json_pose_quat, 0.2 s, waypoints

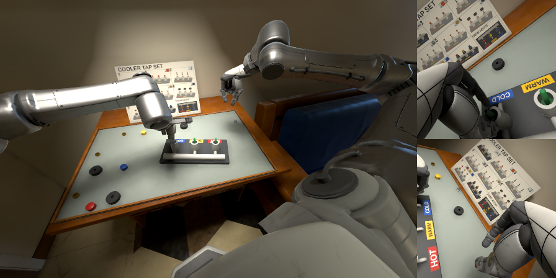R 529 -363 224, 0 0 -100, 97 26 0, 9, tips 16 33 134, 17 69 136, 7 47 80, -11 44 71. L 564 -115 95, 0 0 -100, -96 26 0, 17, tips 15 -27 134, 16 -73 135, 7 -48 73, -11 -44 66. Base. Camera 126 -43 507, 62 -35 -70, -49 -87 0
{"right": {"position": [0.529, -0.363, 0.224], "rotation": [0.001, -0.609, -0.793, 0.001], "gripper": 0.009, "thumb": [0.016, 0.033, 0.134], "index": [0.017, 0.069, 0.136], "middle": [0.007, 0.047, 0.080], "ring": [-0.011, 0.044, 0.071]}, "left": {"position": [0.564, -0.115, 0.095], "rotation": [0.002, 0.606, -0.795, -0.001], "gripper": 0.017, "thumb": [0.015, -0.027, 0.134], "index": [0.016, -0.073, 0.135], "middle": [0.007, -0.048, 0.073], "ring": [-0.011, -0.044, 0.066]}, "base": [0.000, 0.000, 0.000]}

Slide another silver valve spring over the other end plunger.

{"right": {"position": [0.530, -0.365, 0.223], "gripper": 0.010, "thumb": [0.015, 0.031, 0.134], "index": [0.016, 0.069, 0.136], "middle": [0.007, 0.048, 0.080], "ring": [-0.011, 0.043, 0.070]}, "left": {"position": [0.564, -0.115, 0.098], "gripper": 0.016, "thumb": [0.015, -0.028, 0.134], "index": [0.016, -0.074, 0.135], "middle": [0.006, -0.047, 0.079], "ring": [-0.011, -0.044, 0.071]}}
